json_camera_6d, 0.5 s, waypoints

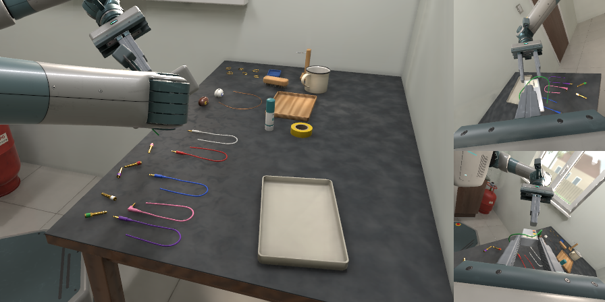R -145 -119 794, -21 -19 96, 84 -54 8, 47. L -174 -173 842, 52 74 -42, -83 55 -7, 0. Camera 532, 0 -86 -50
{"right": {"position": [-0.145, -0.119, 0.794], "rotation": [-0.506, -0.818, -0.275, 0.836, -0.543, 0.078], "gripper": 0.047}, "left": {"position": [-0.174, -0.173, 0.842], "rotation": [-0.177, -0.393, -0.902, -0.835, 0.546, -0.074], "gripper": 0.000}}

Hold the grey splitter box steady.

{"right": {"position": [-0.145, -0.120, 0.794], "rotation": [-0.505, -0.817, -0.277, 0.836, -0.543, 0.077], "gripper": 0.038}, "left": {"position": [-0.180, -0.177, 0.865], "rotation": [-0.177, -0.393, -0.902, -0.834, 0.546, -0.074], "gripper": 0.040}}
